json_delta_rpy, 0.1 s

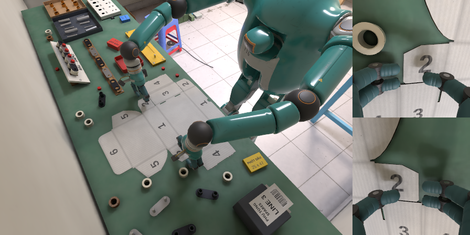R 625 -185 16, 1 21 -98, 0 -98 -21, 30, tips 0 -24 130, 12 23 131, -12 23 131. L 623 160 13, 0 -22 -98, -1 -98 22, 30, tips 0 24 130, 12 -23 131, -12 -23 131. Base. Camera 842 424 751, -32 -48 -82, -83 56 -1

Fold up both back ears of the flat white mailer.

{"right": {"position": {"x": 0.3, "y": 0.4, "z": -1.1}}, "left": {"position": {"x": 0.0, "y": 0.0, "z": -0.8}}}
